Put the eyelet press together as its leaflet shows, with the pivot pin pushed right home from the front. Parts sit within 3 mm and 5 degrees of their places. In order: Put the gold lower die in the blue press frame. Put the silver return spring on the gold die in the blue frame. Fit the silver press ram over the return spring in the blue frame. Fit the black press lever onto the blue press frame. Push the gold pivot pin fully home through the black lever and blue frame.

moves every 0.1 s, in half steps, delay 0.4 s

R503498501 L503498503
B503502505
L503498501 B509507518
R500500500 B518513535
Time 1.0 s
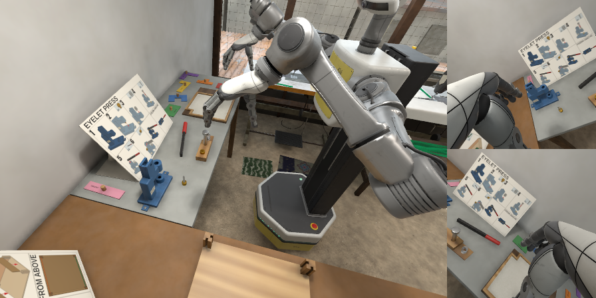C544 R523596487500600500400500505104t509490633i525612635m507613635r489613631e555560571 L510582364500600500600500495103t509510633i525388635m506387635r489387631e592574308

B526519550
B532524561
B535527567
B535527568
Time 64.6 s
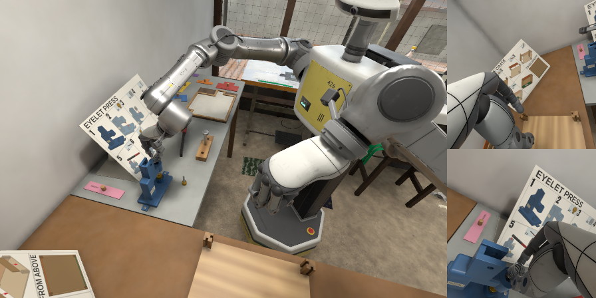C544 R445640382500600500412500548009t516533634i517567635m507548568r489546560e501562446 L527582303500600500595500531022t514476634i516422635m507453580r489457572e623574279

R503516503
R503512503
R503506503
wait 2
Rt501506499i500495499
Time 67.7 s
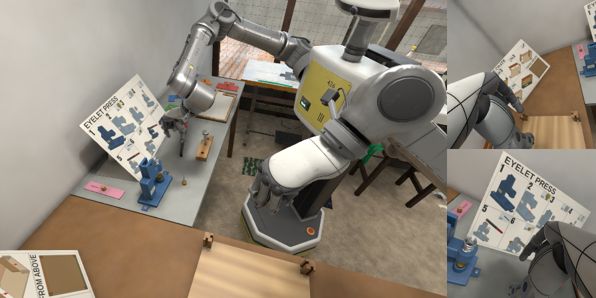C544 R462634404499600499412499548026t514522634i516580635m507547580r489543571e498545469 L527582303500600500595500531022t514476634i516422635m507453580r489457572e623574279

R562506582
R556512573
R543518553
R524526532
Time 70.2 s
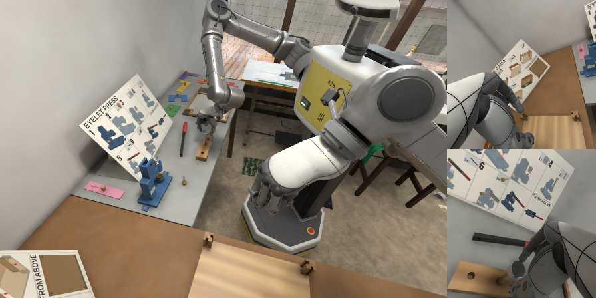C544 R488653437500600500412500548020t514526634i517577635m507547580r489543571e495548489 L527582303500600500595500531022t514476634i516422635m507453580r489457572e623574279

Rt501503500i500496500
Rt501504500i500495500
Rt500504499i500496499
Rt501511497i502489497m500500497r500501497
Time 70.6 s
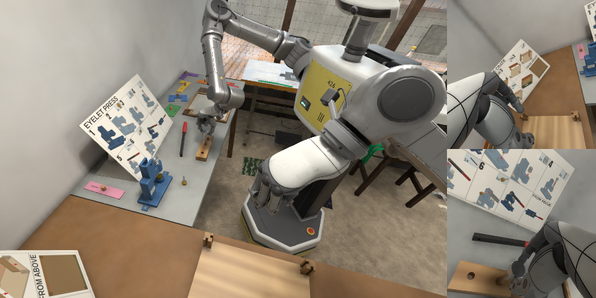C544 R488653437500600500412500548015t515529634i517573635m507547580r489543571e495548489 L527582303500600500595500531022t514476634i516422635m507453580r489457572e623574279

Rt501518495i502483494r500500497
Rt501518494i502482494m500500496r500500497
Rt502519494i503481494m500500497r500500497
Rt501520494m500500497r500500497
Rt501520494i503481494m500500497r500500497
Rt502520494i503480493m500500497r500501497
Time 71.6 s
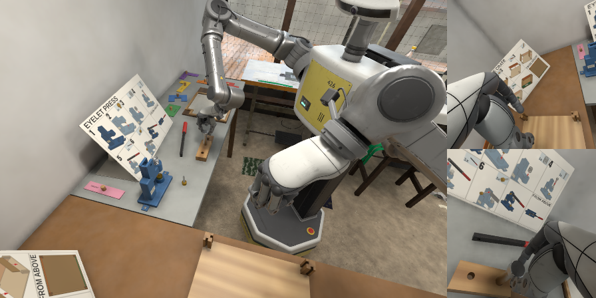C544 R488653437500600500412500548011t515531634i517570635m507547574r489544565e495548489 L527582303500600500595500531022t514476634i516422635m507453580r489457572e623574279

R497416497t501520494
R488410483t501520494r500501499
R472418463t501520494
R455434446t501520494e511474471
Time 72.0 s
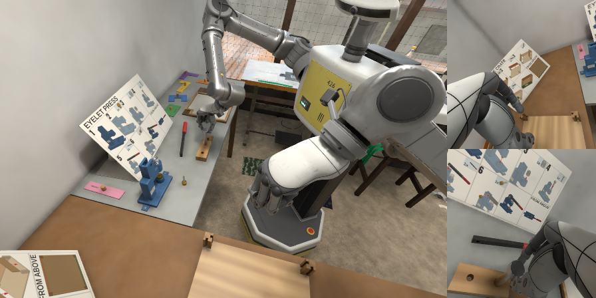C544 R488646437500600500412500548011t515531634i518570635m507548569r489545561e497542492 L526582303500600500595500531022t514476634i516422635m507453580r489457572e623574279

R445450431t502520494
R440460424t502520494
R440466424t502520494
R440468424t502520494
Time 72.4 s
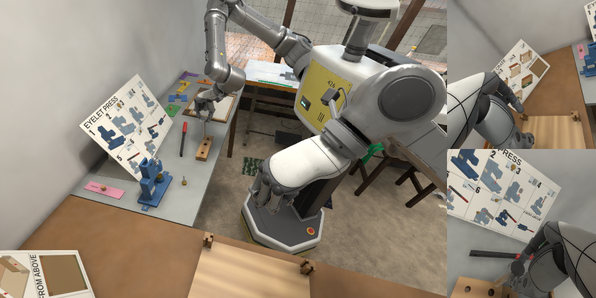C544 R484629431500600500412500548011t515531634i518570635m507548568r489546560e501533492 L527582303500600500595500531022t514476634i516422635m507453580r489457572e623574279

R440468424t502520494
R440470422t502520494
R439476420t502520494
R437482421t502520494
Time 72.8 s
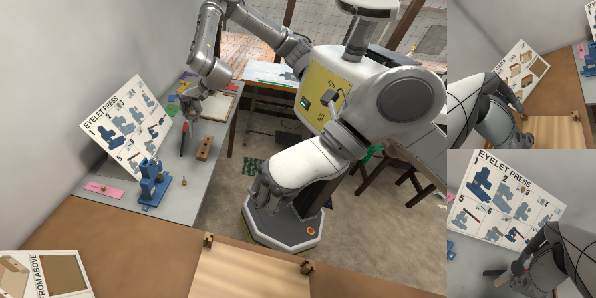C544 R473621417501600501412500548011t515531634i518570635m507548568r489546560e501534483 L526582303500600500595500531022t514476634i516422635m507453580r489457572e623574279

R441488426t502520494
R446494433t502520494
R457498446t502520494
R469500462t502520494
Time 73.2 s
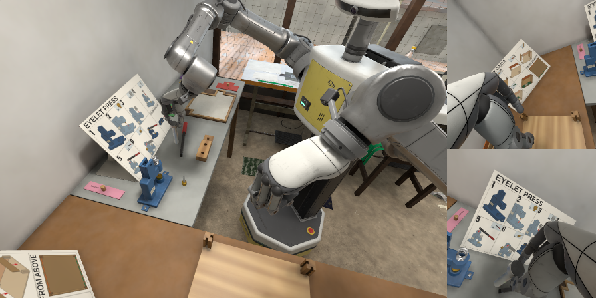C544 R460616400501600501412501548011t515532634i518570635m507548568r489546560e501537468 L527582303500600500595500531022t514476634i516422635m507453580r489457572e623574279

R482500481t502520494
R494498494t502520494
Rt502520494
Rt502520493
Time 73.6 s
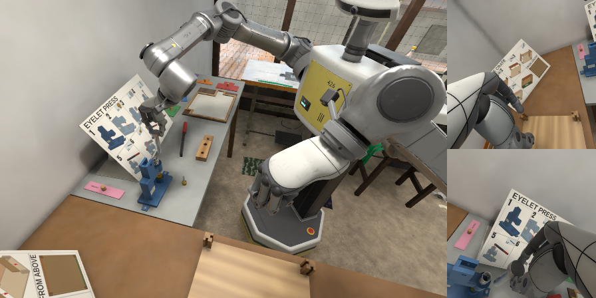C544 R448614385502600501412501548011t515532634i518570635m507548568r489546560e503545452 L526582303500600500595500531022t514476634i516422635m507453580r489457572e623574279

Rt502520493
R501504504499500503500t502520494
R501516504t502520494
R501524504499498503500t502520494
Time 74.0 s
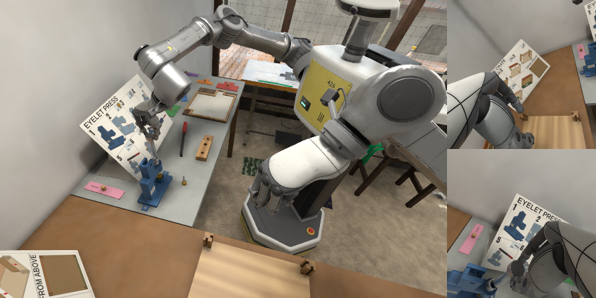C544 R446615382501600500412500548011t515531634i518570635m507548568r489546560e503547449 L527582303500600500595500531022t514476634i516422635m507453580r489457572e623574279

R503526503t502520494
R504524505t502520494
R503522503t502520494
R501522504t502520494
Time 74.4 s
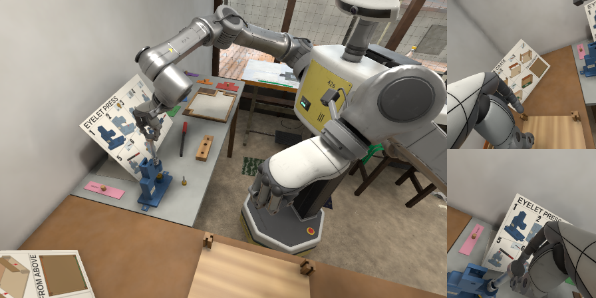C544 R445616382499600500412500548011t515532634i518570635m507548568r489546560e503548449 L527582303500600500595500531022t514476634i516422635m507453580r489457572e623574279

R501522504t503520494
R503528503t503521494
R503538503t503520494
R503546503t503520494
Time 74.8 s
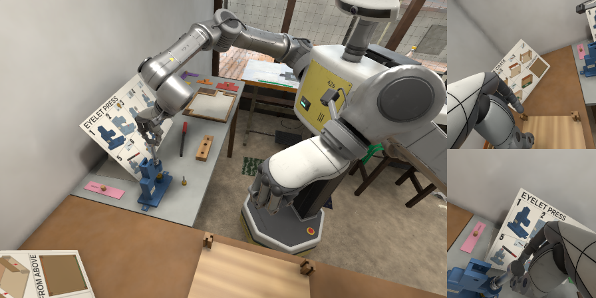C544 R446623382499600500412499547012t515531634i518570635m507548568r489546560e502551449 L527582303500600500595500531022t514476634i516422635m507453580r489457572e623574279

R501550504
R503544503
R503532503
R501516504
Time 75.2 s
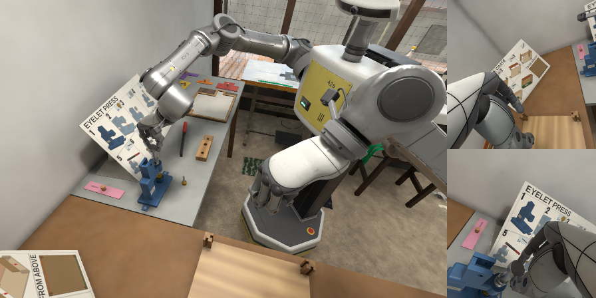C544 R446630382499600500412499547011t515532634i518570635m507548568r489546560e501555448 L527582303500600500595500531022t514476634i516422635m507453580r489457572e623574279

R501506504
hold
hold
hold
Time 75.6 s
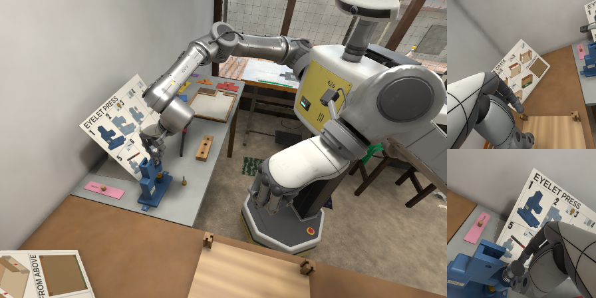C544 R446639382499600500412499547011t515532634i518570635m507548568r489546560e501559447 L526582303500600500595500531022t514476634i516422635m507453580r489457572e623574279

R503500503t502511497i501490497
Rt500501500i500499500
Rt500499500i500501500
R501500502t500499500
Rt500499500
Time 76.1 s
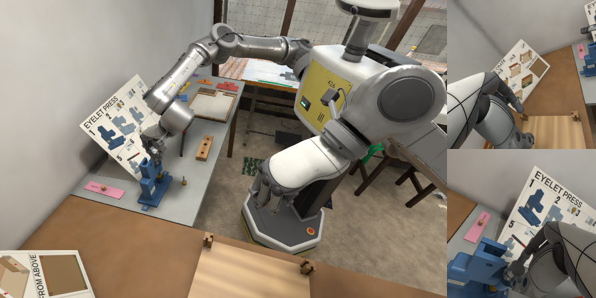C544 R446640382499600500412499547011t515532634i518570635m507548568r489546560e501560447 L527582303500600500595500531022t514476634i516422635m507453580r489457572e623574279

Rt500499500i500501500
Rt499495500i500504500m500500501r500500501
Rt499493500i500507500m500499506r500498505
Rt499495500i499505500r500499506
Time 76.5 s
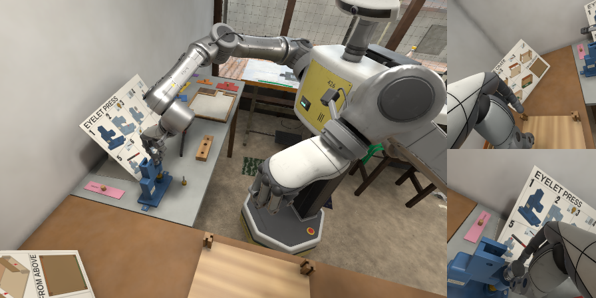C544 R446640382499600500412499547015t515530634i517572635m507548568r489546560e501560447 L527582303500600500595500531022t514476634i516422635m507453580r489457572e623574279

Ri499502500m500500507r500499506
Rm499500506r500499506
Rm499500505
R501488504r500499503
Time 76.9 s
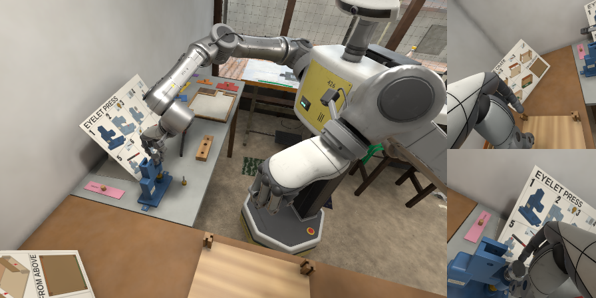C544 R446640382499600500412499547022t514524634i517577636m507548572r489545563e501560447 L527582303500600500595500531022t514476634i516422635m507453580r489457572e623574279

R501474504m500500502
R511462507
R524458515
R544474522
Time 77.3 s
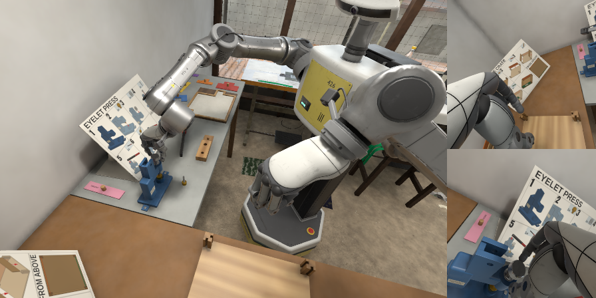C544 R446640382499600500412499547024t514523634i516578636m506547579r489544570e501560447 L527582303500600500595500531022t514476634i516422635m507453580r489457572e623574279

R565506532
R575538524502502499500
R570560504501502497500
R560568484e506532464
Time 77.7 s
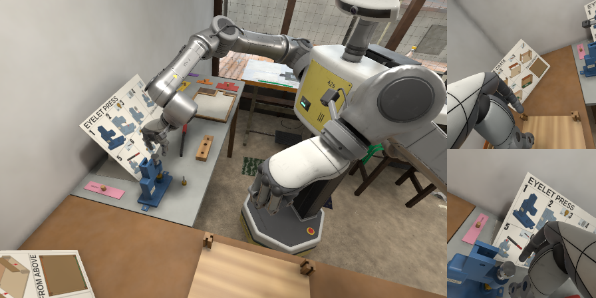C544 R449633383498600499412499547024t514523634i516578636m507547580r489543571e501555449 L527582303500600500595500531022t514476634i516422635m507453580r489457572e623574279

R549564476501500497500
R537550478
R524536485
R514520493
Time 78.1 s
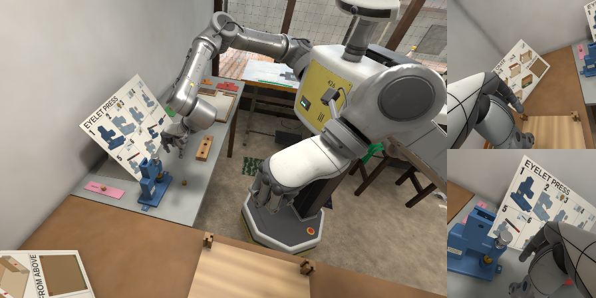C544 R464643385499600499412499548024t514523634i516578636m507547580r489543571e500554451 L527582303500600500595500531022t514476634i516422635m507453580r489457572e623574279

hold
hold
hold
R501516504t501504500i500496500
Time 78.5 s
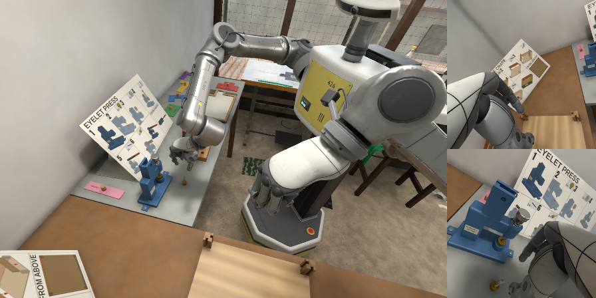C544 R470652381499600500412499548024t514523634i516578636m507547580r489543571e502559445 L527582303500600500595500531022t514476634i516422635m507453580r489457572e623574279

R501536504t501505500i500495500
R501552502499500498500t501505500i500495500
R501556502t501504500i500495500
R501550504t501504500i500495500
R501538504t500502499i500497499
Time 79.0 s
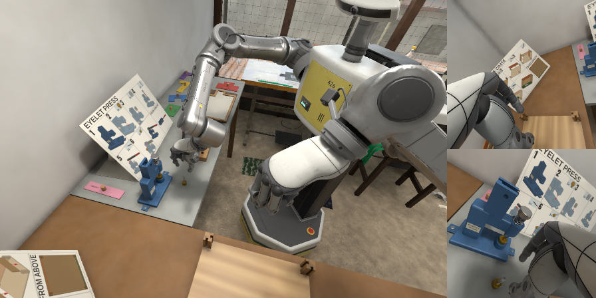C544 R470653381499600500412499548023t514524634i516578636m507547580r489543571e502560445 L527582303500600500595500531022t514476634i516422635m507453580r489457572e623574279

R501522502t501509498i501490497m500500498r500500499
Rt500501500i499500500m500500501r500500501
Rt500503499i500496499m500500499r500501500
Rt500509497i501490497m500500497r500501497
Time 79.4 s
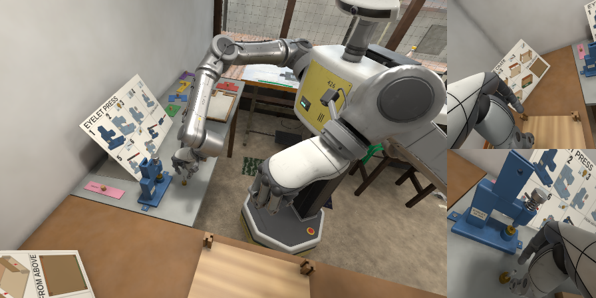C544 R470665381501600500412500548013t515530634i517571636m507547580r489543571e502568443 L527582303500600500595500531022t514476634i516422635m507453580r489457572e623574279

Rt500499501i500501501m500500501r500500501
Rt500499502i500502502m500500502r500499501
Rt499497501i499504501m500500502
Rt500507498i501493498m500500498r500500498
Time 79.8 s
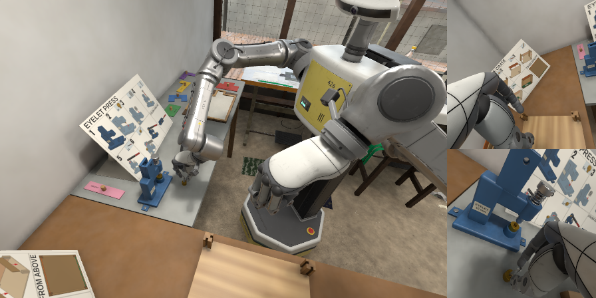C544 R470668381500600500412500548007t516534633i517567635m507547580r489543571e502570442 L527582303500600500595500531022t514476634i516422635m507453580r489457572e623574279

Rt500500501i500500501m500500501r500501500
Rt500501501i500499501m500500501r500500501
Rt500501501i500499501
Rt501504500i500495500
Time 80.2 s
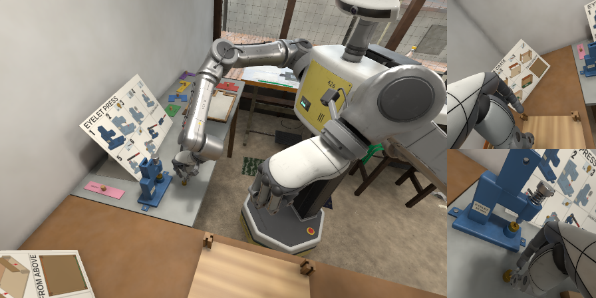C544 R470668381500600500412500548004t516536634i517565635m507547580r489543571e502570442 L527582303500600500595500531022t514476634i516422635m507453580r489457572e623574279

Rt500504500
Rt500500501i500495500
Rt500504498i501496498m500500499r500500499
Rt501509497i502491497m500500497r500500497
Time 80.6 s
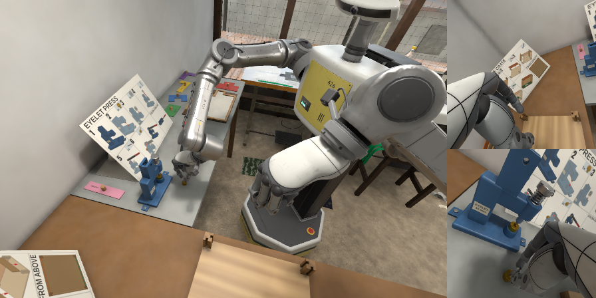C544 R470668381500600500412500548001t516538634i517563635m507547580r489543571e502570442 L527582303500600500595500531022t514476634i516422635m507453580r489457572e623574279

R503498503t501514495i502489495m500500496
Rt501513496r500500497
Rt501510497i502490496m500500497r500500497
Rt500506498i501495498m500500497r500500497
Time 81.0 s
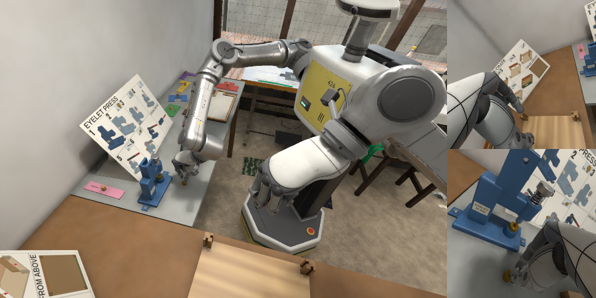C544 R470668381500600500412500548000t516538635i517559636m507547580r489543571e502570442 L527582303500600500595500531022t514476634i516422635m507453580r489457572e623574279

Rt500506498m500500497r500500497
R501496502t500506498m500500497r500501497 L501498504
R501484502t500505498m500500497 L494500513506500500500
R501466504 L484504525515500499500
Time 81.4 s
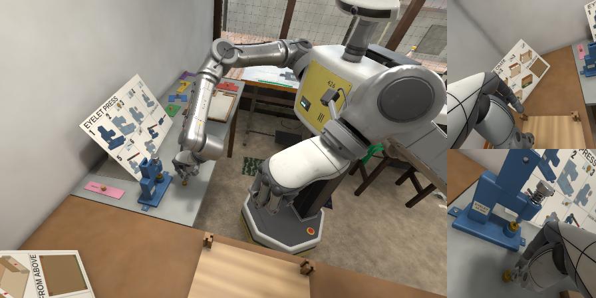C544 R470668381500600500412500548000t517540634i518559635m507547575r489543567e502570442 L527582303500600500595500531022t514476634i516422635m507453580r489457572e623574279

R501446508496498501500m500501498r500501499 L473508537521502499500
R499432515492496503500 L466510546526502497500
R496426531484490504500t501507498i501494498 L460512555531502497500
R495430544478486504500t501508498i501492498m500500499r500501499 L455514559535502498500
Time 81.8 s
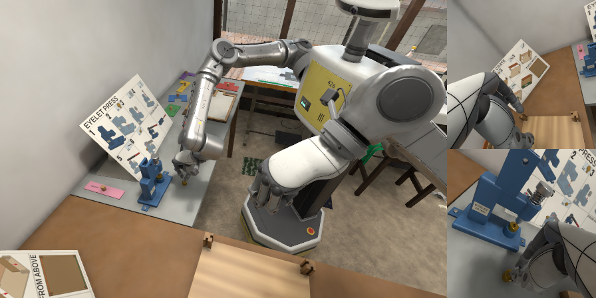C544 R470666381500600500412500548000t517540634i518560635m507547572r489544563e501568443 L526582304500600503595499531022t514476634i516422635m507453580r489457572e620575279

R496434553474486505500t501510497i501491497m500500498r500501498 L452514562535502498500
R494438553472486506500t501511497i502489496 L452514562537502497500
R493440551472484506500t501512496i502488495 L454516561537502497500
R495440551472484506500t501513496i502487495m500500499 L454518559537502497500
